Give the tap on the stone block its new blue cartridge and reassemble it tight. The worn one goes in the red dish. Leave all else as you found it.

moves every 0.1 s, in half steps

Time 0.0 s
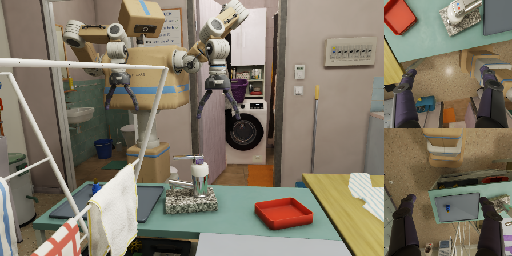C512 R424537533500600500595500469126t500426646i500574647e376458555 L523542491500600500405500531126t500575646i500426647e545447536

R498498504 L498496504
L499496503500498500500
L504496502498492501500
L510496500495484506500
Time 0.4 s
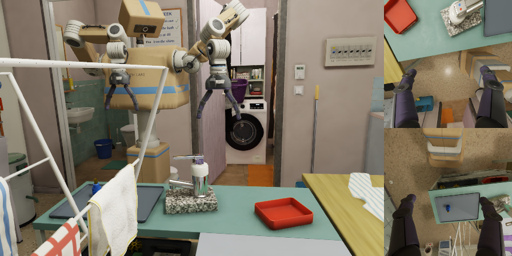C512 R424537533500600500595500469126t500426646i500574647e376458555 L524542490499600499404499527126t500575646i500426647e545447536

L516496499492472510500e525508519
L521498498490460514500e530510526
L521502495491450518500e539520532
L518506495491442526500e546532536
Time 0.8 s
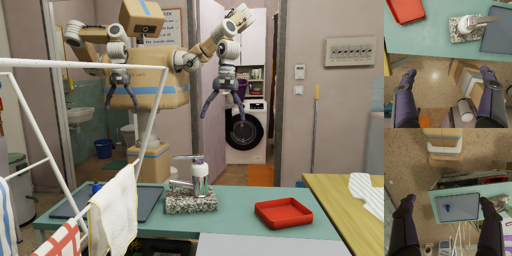C512 R424537534500600500595500469126t500426646i500574647e376458555 L528543489488599491401487496126t500575646i500426647e553450543

L515512494491436530500e551542540
L503518493493432536500e553552539
L487524492499428544500e551564535
L469526487504430548500
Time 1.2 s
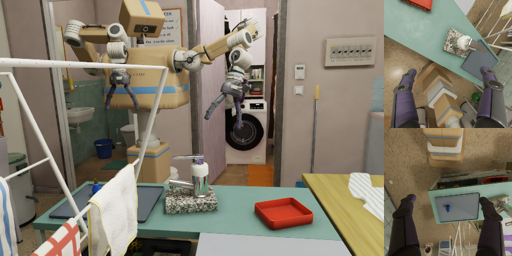C512 R424537534500600500595500469126t500426646i500574647e376458555 L527548486467592477424460449126t500575646i500426647e564460552

L449528482508432555500
L426526480513436559500e528592505
L405522478519442560500e518598490
L387512476525450561500e507596476
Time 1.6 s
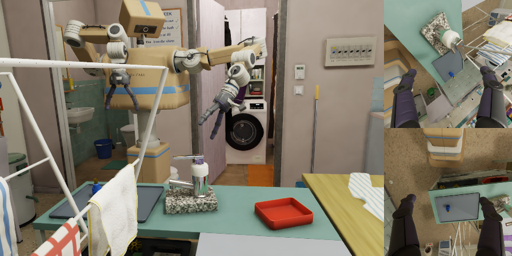C512 R424537534500600500595500469126t500426646i500574647e375458555 L510553480444576467475447419126t500575646i500426647e571479553

L374500475528456558500e494582463
L364488479528464556500e483572454
L366480488531474552500e478562450
L369470493532480546500e470544445
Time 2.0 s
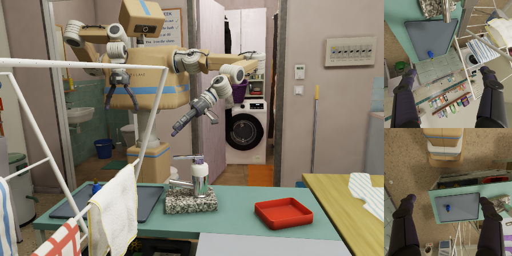C512 R424537533500600500595500469126t500426646i500574647e375458555 L480550476425557466515465407126t500575646i500426647e568495544

L378464496530486537500e465524442
L390464502529490531500e464510444
L404464508525492526500e463508450
L422468510521496520500e466504458
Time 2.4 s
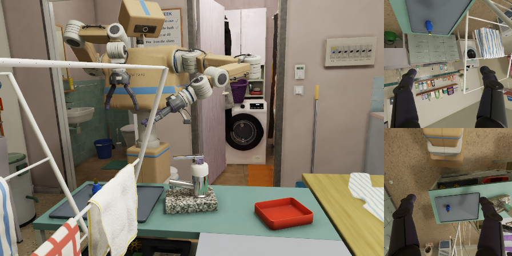C512 R424537533500600500595500469126t500426646i500574647e376458555 L458543476416546471527490404126t500575646i500426647e560499533

L439474510516498513500e472498466
L454478510514498510500e476498473
L470484509509498506500e486494483
L483490507
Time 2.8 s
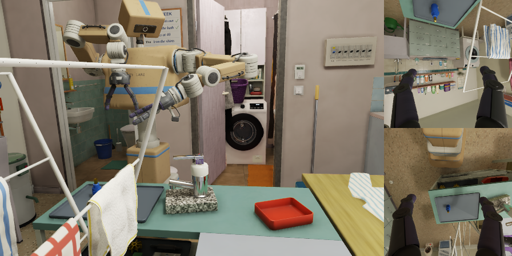C512 R424537533500600500595500469126t500426646i500574647e376458555 L449540477414543474529500404126t500575646i500426647e555498527

L493494505501500502500
hold
hold
hold
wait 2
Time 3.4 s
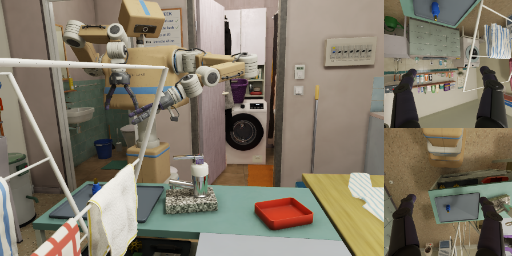C512 R424537533500600500595500469126t500426646i500574647e376458555 L449539477413543474529501404126t500575646i500426647e555498527

L497496507
hold
hold
L498496504
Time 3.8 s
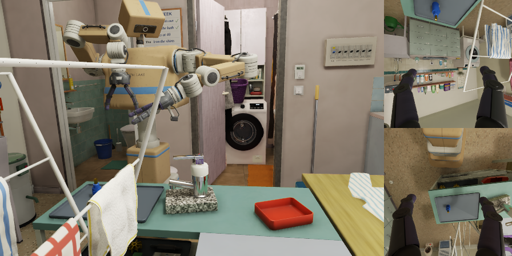C512 R424537533500600500595500469126t500426646i500574647e376458555 L449539478413543474529501404126t500575646i500426647e555498527

B500503503
B502511510
B503521519
B504532528
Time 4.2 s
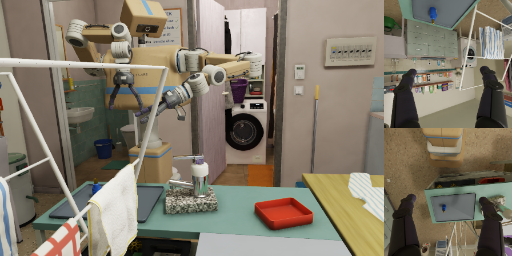C512 R432537530500600500596500473126t500426646i500574647e382458551 L458539476415543471533500405126t500575646i500426647e562497528

B505542536
B506550543
B506557551
B506561554
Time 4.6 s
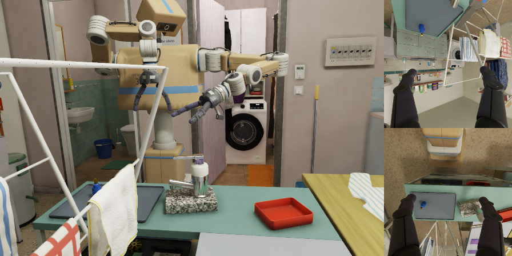C512 R464537521500600501599500486126t500426646i500574647e408458536 L497539471419543459545501411126t500575646i500426647e590497537

B507564556
B507567559
B506565557
B506562554
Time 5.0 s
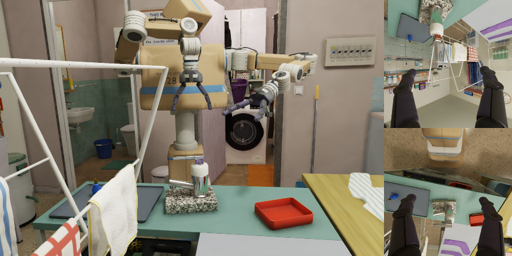C512 R504537517500600500600500503126t500426646i500574647e446458522 L546539472427542446560501420126t500575646i500426647e625497553

B506558551
B506552546
B505544539
B504535531
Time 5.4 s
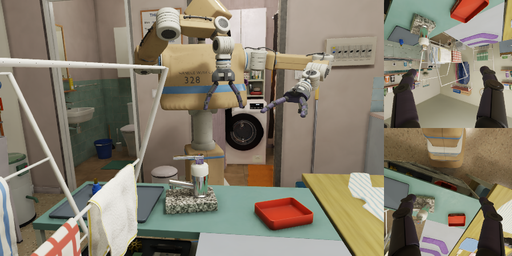C512 R534537518500600500599500516126t500426646i500574647e478458514 L582539479435542437570501428126t500575646i500426647e651497570

B503525522
B502513512
hold
hold
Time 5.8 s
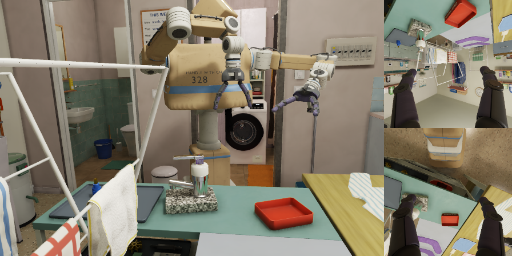C512 R541537518500600500598500520126t500426646i500574647e488458513 L589539482437543435572500430126t500575646i500426647e659498576

hold
hold
hold
hold
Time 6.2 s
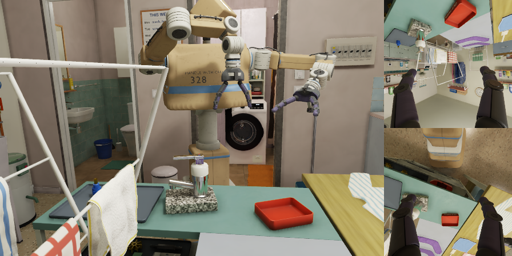C512 R541537519500600500598500520126t500426646i500574647e488458514 L590539482437542435572501431126t500575646i500426647e658497577

hold
hold
hold
hold
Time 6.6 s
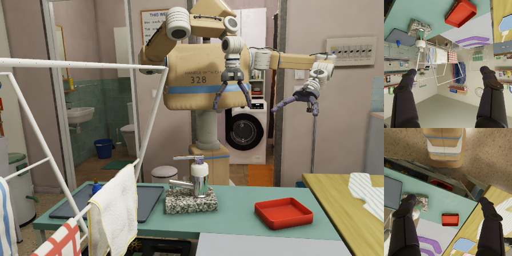C512 R541537518500600500598500519126t500426646i500574647e488458513 L589539482437543435572500430126t500575646i500426647e658498577

R490504490500492500500t500510500i500490500e494494499 L487504502t500489500i500511500
R480510475500480500500t500512500i500488500e483486497 L468516500t500488500i500512500
R466518453500464500500t500511500i500489500e471482493 L444530497t500489500i500511500
R453526435500452500500t500508499i500490499e463490484 L426540495500498500500t500492499i500510499
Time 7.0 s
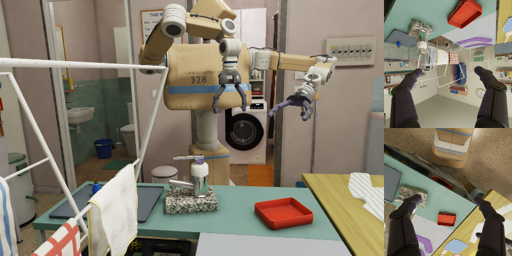C512 R536540511499600500593500538106t500438646i500561647e484455512 L581544481437543435572501430107t500562646i500439647e657500573

R447530422500446500500t500506500i500489500e460502477 L413546494t500494500i500511500
R446532418499442498500t500505500i500489500 L409550494t500495500i500511500
R446532418499440498500t500506500i500488500 L410552496499498498500t500494500i500512500
R446532418500440500500t500507500i500489500 L410552496t500493500i500505500
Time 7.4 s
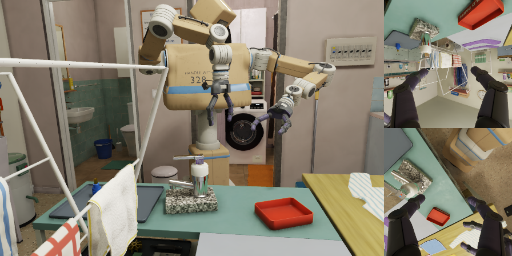C512 R525548493500600501568499573085t500446646i500547647e476457507 L562556479438543434573500431085t500554646i500452647e650510561

R448532420498442501500t500508500i500489500 L413550497500498500500t500492500i500505500
R446532421497442499500t500508500i500488500 L413552497500498500500t500492500i500504500
R446532421499440498500t500508500i500488500 L412552495t500502500i500505500e435552455
R448532420499442498500t500508500i500495500e489536481 L412550495t500491500i500521498e430548458
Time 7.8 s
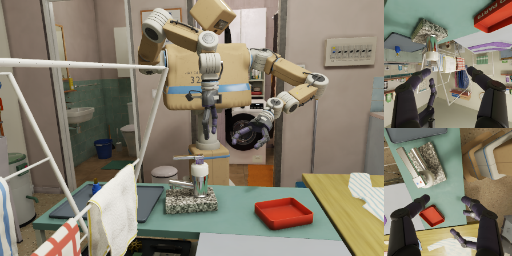C512 R514555474500600501530499595062t500456646i500534647e471460503 L543568477438543434573500432075t500549646i500457647e637522551

R450530423497444499500t500508500i500495500e493550478 L413550497500498500500t500498500i500501500e426550466
R453528431498448501500t500511500i500496500e496552481 L413550497t500497500e422550471
R463520450498460501500t500502500i500494499e504540488 L413552494499498498500t500501500
R477512470497474499500t500513497i500478494e504528492 L418552490
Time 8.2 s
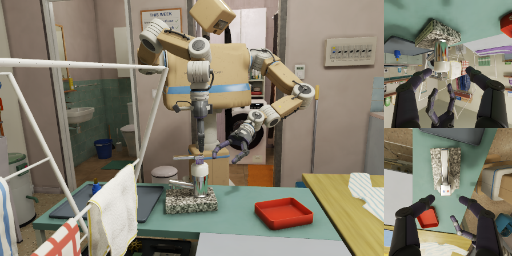C512 R505561460500600501497499600048t500464646i500529646e469470499 L525580476439543433574500433069t500544646i500458647e620532544

R488504486497486499500t500504499i500494499e507520495 L432552486500498500500t500499500i500498500
R496500498t500516497i500483495 L448552480
Rt500499502i500511503 L468542481
Rt500497501 L483526485
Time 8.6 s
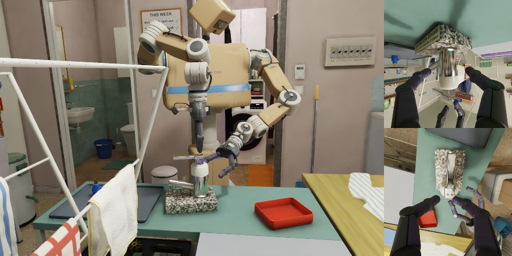C512 R504562459500600500493500600029t500474645i500520645e469472499 L514590471439543433574500433070t500544646i500457647e605539542

L494514492
hold
hold
hold
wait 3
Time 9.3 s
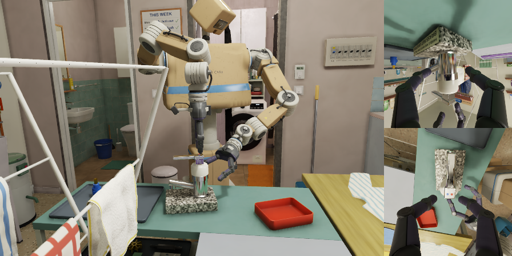C512 R504562459500600500493500600043t500470646i500529647e469471499 L514591470440543433574500433070t500544646i500457647e603539542

R497496507 L501496502
hold
R499496506
L501498502
hold
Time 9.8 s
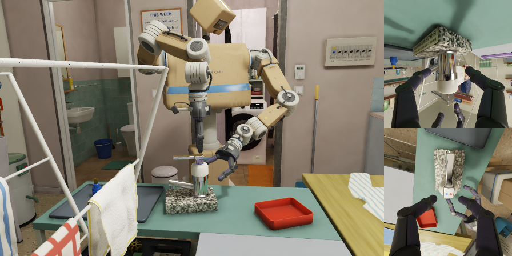C512 R504562460500600500493500600043t500470646i500529647e468471499 L514591470440543433574500433070t500544646i500457647e603539542

R499502503 L497500499t500495500i500505500
R499512506 L489506491
R499524506t500504501i500494500 L478514481t500495500i500505500
R500532507500498500500 L470520474t500495500i500505500
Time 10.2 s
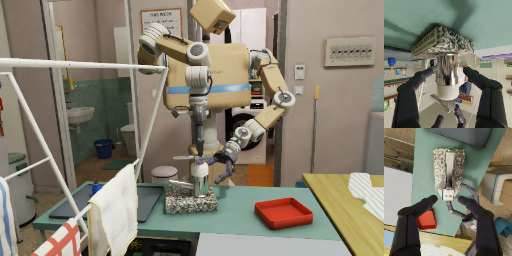C512 R505566460500600500493500600039t500472646i500527647e469473498 L511594467439543433574500433060t500538646i500462647e599540542

R500534507t500505500 L468522471t500495500i500505500
R500530507500498500500t500506500i500494500 L473518475t500495500i500505500
R500520507t500506500i500494500e505526497 L482512484t500495500i500505500
R500510507t500506500i500494500e506522498 L491506494t500494500i500505500
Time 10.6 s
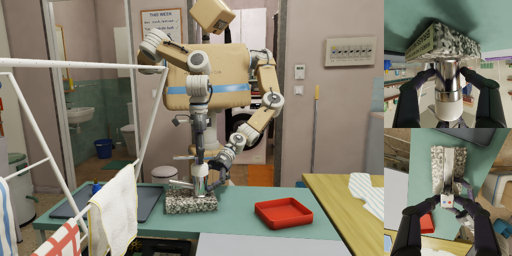C512 R505572460500600500491500600026t500478647i500520647e469478497 L506598462439543433574500433049t500532646i500467647e587540541

Rt500501500i500494500 Lt500494500i500501500
Ri500494500 Lt500490498i500514497
Rt500505498i500495498 Lt500479493i500532489
Rt500519493i500479490 L501498504t500468486i500546478
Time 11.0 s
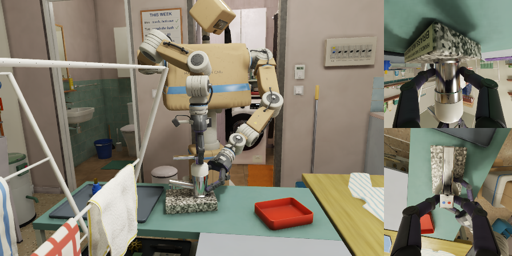C512 R505572461500600500491500600022t500478646i500516647e469479497 L506598462440543433574500433045t500530646i500469646e586540541

Rt500530486i500465479 L501502504t500468486i500546478
R499494503t500534482i500458472 L501506504t500467486i500547477
R501488504t500532483
R501484504t500532483
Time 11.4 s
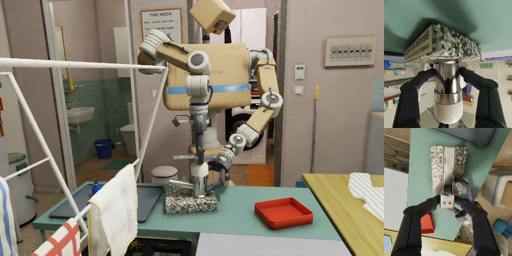C512 R505571460500600500491500600019t500481646i500516646e469479497 L506599461439542433574500433044t500529646i500469646e585540541

R499478503
R498478504
R499470503
R492466506
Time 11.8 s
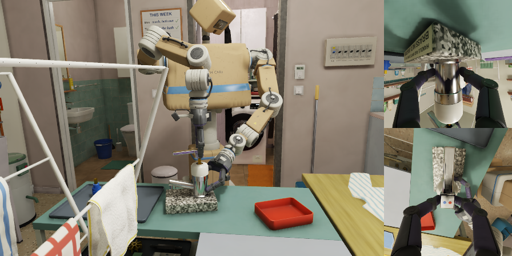C512 R505566461500600500491500600019t500481646i500516646e468476498 L506599461439542433574500433044t500529646i500469646e585540541

R473466514501500497500
R449478521499500496500
R425512529500500493500
R413538533502500492500
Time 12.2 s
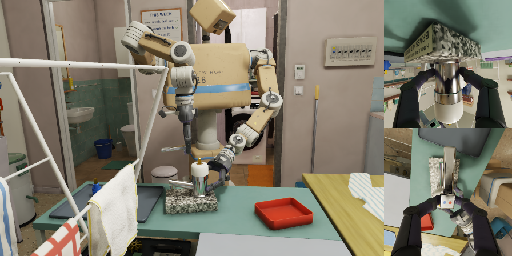C512 R492566465504600500491501600019t500481646i500516646e453472496 L506599461439542433574500433044t500529646i500469646e585540541

R410548535503500491500
R412548534502500492500
R410548535502500492500
R410546535502500492500e404542522
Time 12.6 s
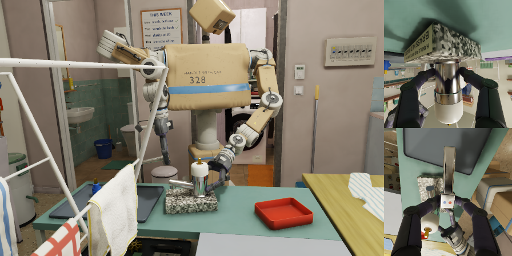C512 R473577472511599501491500600018t500481646i500516646e430477498 L506599461439542433574500433044t500529646i500469646e585540541

R408548536502500492500e407542530
R415550531502498492500e419542534
R424560530503500493500e432550532
R441564523501500494500
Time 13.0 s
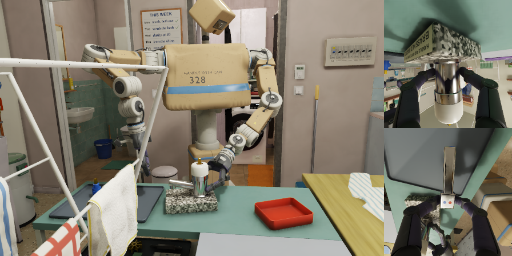C512 R456590478517599503491499600018t500481646i500516646e411487505 L506599461440542433575500433044t500529646i500469646e585540541

R467564513
R487564506
R498558504
R501548504t500520492i500472486
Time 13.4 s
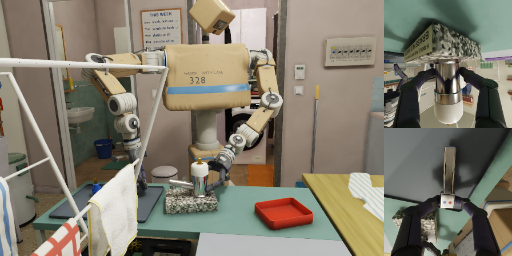C512 R452604479518598503491499600019t500481646i500516646e411496506 L506599461439542433574500433044t500529646i500469646e586541541

R502532503t500503499i500495499
R501516502t500498500i500501500
R501504502t500496500i500503500
Rt500493500i500509500
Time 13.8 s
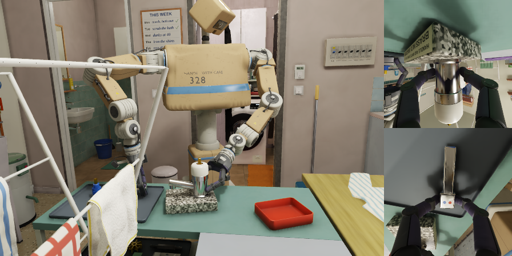C512 R453607479518598502491499600025t500477646i500519647e412499505 L506599461440542433574500433044t500529646i500469646e585541541

Rt500488500i500514500
Rt500493500i500511500
Rt500498500i500505500
hold
R503496501
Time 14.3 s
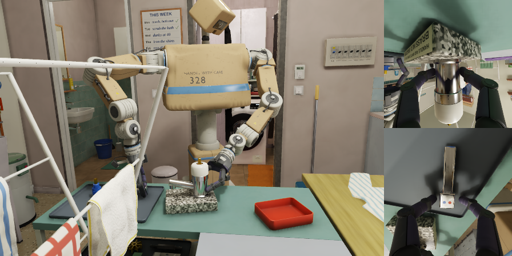C512 R453607479518598502491499600044t500469646i500530647e412499505 L506599461440542433574500433044t500529646i500469646e585541541

hold
hold
hold
R501490502
R501482502
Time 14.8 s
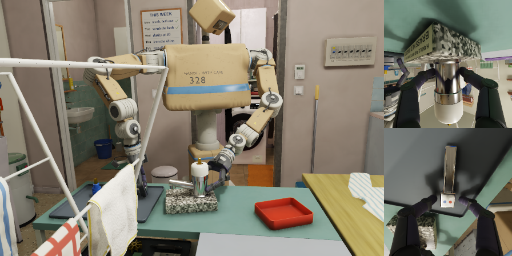C512 R453607479518598502491499600043t500470646i500530647e412499505 L506599461440542433574500433044t500529646i500469646e585541541

R502470503
R503456501t500494500i500506500
R504428502t500486500i500514500
R512406499
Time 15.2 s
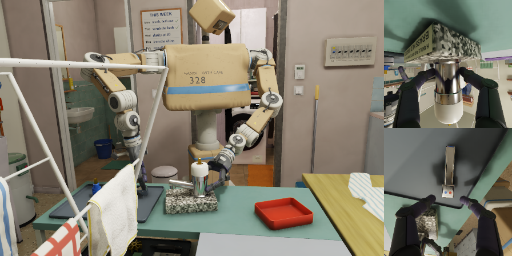C512 R453597479518598502491500600054t500464646i500535647e409494507 L506599461440542433574500433044t500529646i500469646e585541541

R536404490499500503500
R563420479500500507500e553454468
R584436474501500509500e582458456
R595444469500500510500
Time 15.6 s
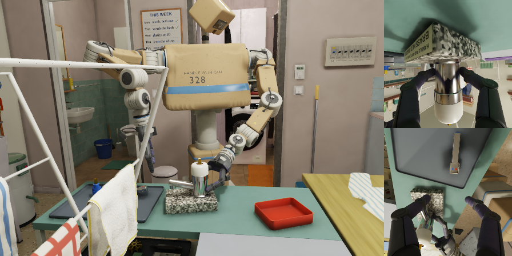C512 R465580475514599502491500600071t500456646i500543647e417483502 L506599461439542433574500433044t500529646i500469646e585540541

R598448469500500510500
R598450469498500508500
R598448467498500508500
R597450468500500510500
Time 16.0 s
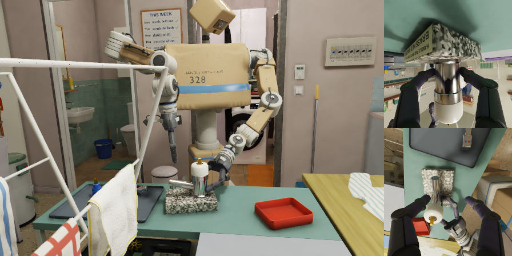C512 R485570467507600501491500600071t500456646i500543647e440478496 L506599461439542433574500433044t500529646i500469646e585540541

R598456469498500511500
R593470470497500509500
R562512482
R533554492498500501500
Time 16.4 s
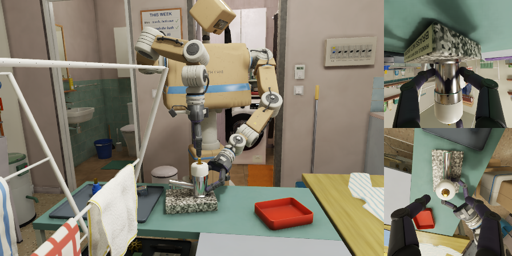C512 R504565461501600501491499600071t500456646i500543647e466477497 L506599461439542433574500433044t500529646i500469646e585540541

R509572499498500501500
R501568502t500505500i500495500
R497550502
R499530503t500505500
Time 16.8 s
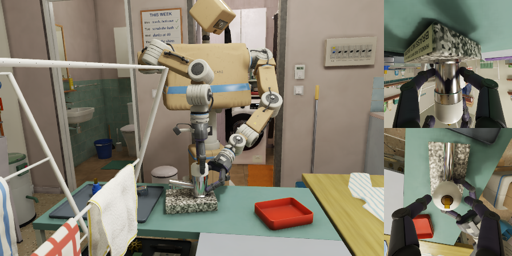C512 R505580460500600501491499600064t500459646i500540647e470487497 L506599461439542433574500433044t500529646i500469646e585540541

R498514504t500505500i500495500
Rt500505500i500495500
Rt500505500i500495500
Rt500499500i500495500
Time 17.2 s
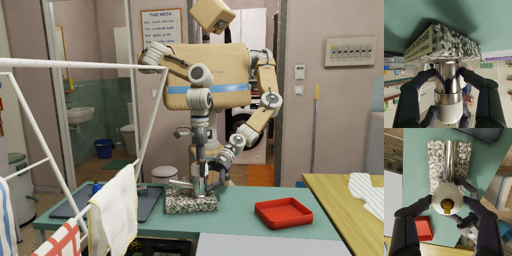C512 R505582460500600500491500600055t500464646i500535647e470489497 L506599461439542433574500433044t500529646i500469646e585540541

Rt500499500i500495500
Rt500501500i500499500
Rt500515497i500483496
Rt500527492i500466487
Rt500535487i500454478
R495496503
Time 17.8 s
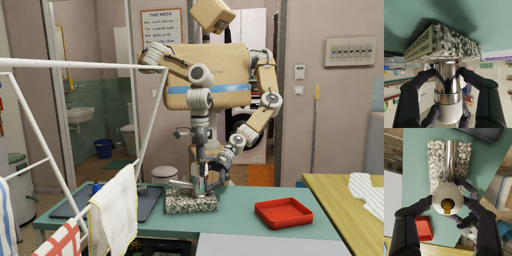C512 R505582460500600500491500600049t500466645i500532646e470489497 L506599461439542433574500433044t500529646i500469646e585540541

Rt500534488i500453478
hold
hold
R496492505
R496488505
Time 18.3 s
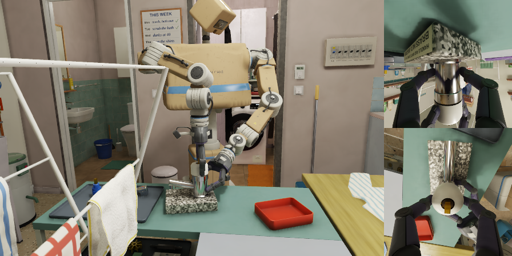C512 R505581460500600500491500600049t500466645i500532646e470488497 L506599461439542433574500433044t500529646i500469646e585540541

R495484503
R497480502
R498466504
R496452505
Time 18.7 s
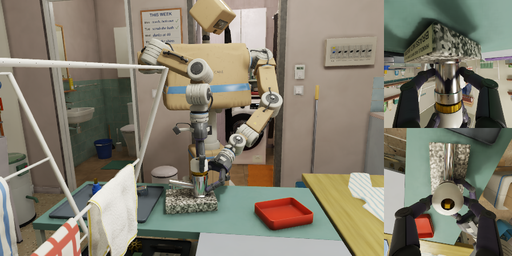C512 R505577460500600500491500600049t500467645i500532646e469485497 L506599461439542433574500433044t500529646i500469646e585540541

R498438504
R495434503
R477446501
R454468500
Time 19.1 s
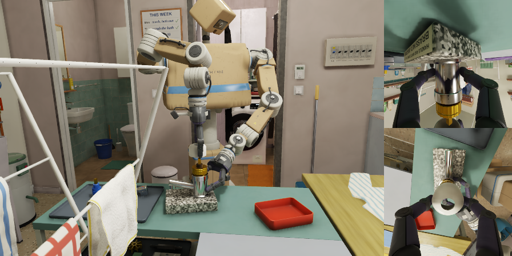C512 R503565460500600500491500600049t500467645i500532646e466477497 L506599461439542433574500433044t500529646i500469646e585540541

R429502495
R413532494e436510491
R406548494
R408550493
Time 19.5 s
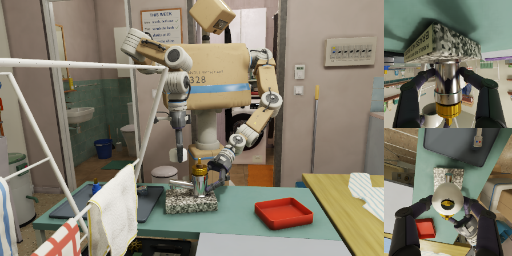C512 R486570458500600500491500600049t500467645i500532646e451478495 L506599461439542433574500433044t500529646i500469646e585540541

R408550493
R408548493
R406548494
R409548494
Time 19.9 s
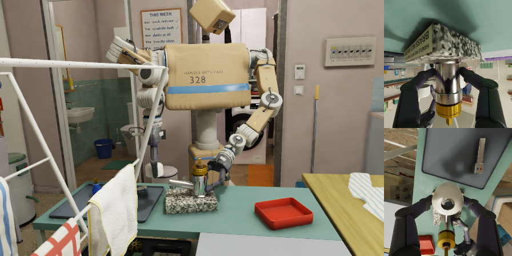C512 R465581456500600501491499600049t500467645i500532646e438484495 L506599461439542433574500433044t500529646i500469646e585540541

R419556495
R431564494e478558503
R457566498e492564506
R479566502
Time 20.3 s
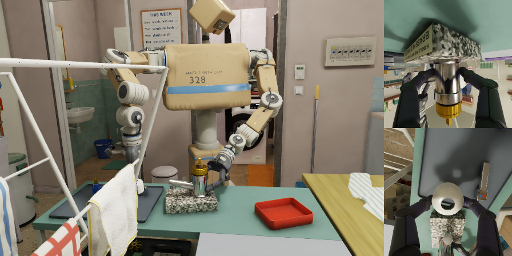C512 R451595455500600501491499600049t500467645i500532646e431495497 L506599461440542433575500433044t500529646i500469646e585540541

R495560503
R502552503t500526492i500463486
R502538503t500509498i500486497
R502520503t500499500i500501500
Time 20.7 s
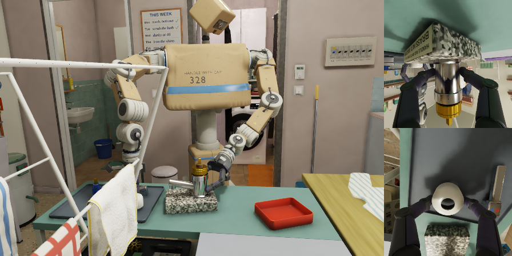C512 R450607455500600501491499600049t500466645i500532646e435504497 L506599461439542433574500433044t500529646i500469646e585540541

R502506503t500497500i500503500
Rt500495500i500504500
Rt500489500i500511500
Rt500491500
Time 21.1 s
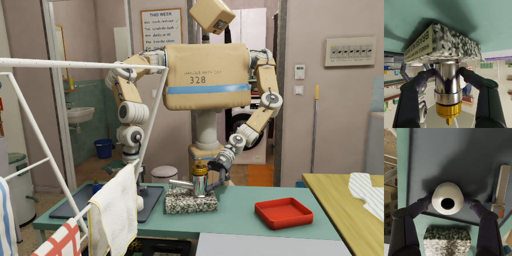C512 R450608455500600500491500600061t500460645i500538647e436505497 L506599461440542433574500433044t500529646i500469646e585540541

Rt500496500i500506500
hold
Rt500501501
R502496503
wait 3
